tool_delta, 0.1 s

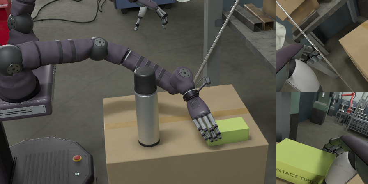R 234 962 1303, 41 89 -19, 8 -24 -97, 100, tips 15 -16 139, 21 99 141, 4 99 141, -12 100 136, -28 103 121. L 7 709 1795, 0 100 0, -99 0 -14, 114, tips 15 24 137, 21 -109 141, 4 -109 140, -13 -110 136, -28 -111 118. Camera 1600, -3 51 86, 100 7 0

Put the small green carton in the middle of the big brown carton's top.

R525502514508504499501t500500500i500500500m500500500r500500500 L500500500
